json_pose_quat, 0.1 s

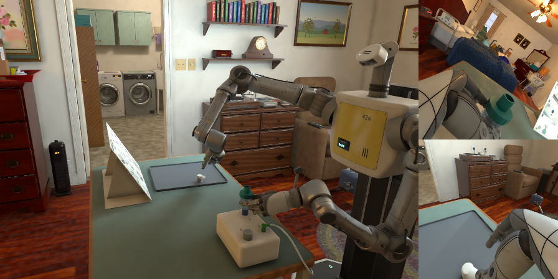R 566 -433 108, 30 -40 -87, -81 -59 0, 26, tips 14 22 134, 16 79 136, 7 47 80, -11 43 71. L 579 -4 143, 43 -84 -34, -89 -46 1, 20, tips 14 -25 134, 16 -74 135, 7 -48 67, -11 -47 60. Base. Camera 1042 799 658, -35 -89 -31, -93 36 2
{"right": {"position": [0.566, -0.433, 0.108], "rotation": [0.115, 0.861, -0.438, 0.231], "gripper": 0.026, "thumb": [0.014, 0.022, 0.134], "index": [0.016, 0.079, 0.136], "middle": [0.007, 0.047, 0.080], "ring": [-0.011, 0.043, 0.071]}, "left": {"position": [0.579, -0.004, 0.143], "rotation": [0.301, 0.701, -0.423, 0.489], "gripper": 0.020, "thumb": [0.014, -0.025, 0.134], "index": [0.016, -0.074, 0.135], "middle": [0.007, -0.048, 0.067], "ring": [-0.011, -0.047, 0.060]}, "base": [0.000, 0.000, 0.000]}

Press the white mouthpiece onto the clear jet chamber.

{"right": {"position": [0.565, -0.433, 0.107]}, "left": {"position": [0.580, -0.004, 0.143], "gripper": 0.006, "thumb": [0.020, -0.048, 0.128], "index": [0.020, -0.052, 0.128]}}
